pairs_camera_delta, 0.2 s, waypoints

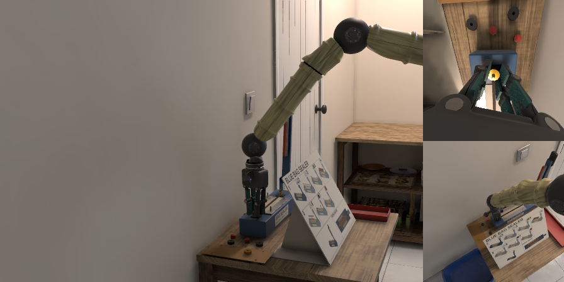R 157 242 1832, 4 98 20, -71 -11 70, 20. Base. Camera 691, -3 -98 -19

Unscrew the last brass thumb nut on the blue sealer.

position x=+0 y=+0 z=+0 rotation rx=-1.1 ry=-26.0 rz=-5.0 grip=-4 | base forward=+0 left=+0 turn_left=+0.0
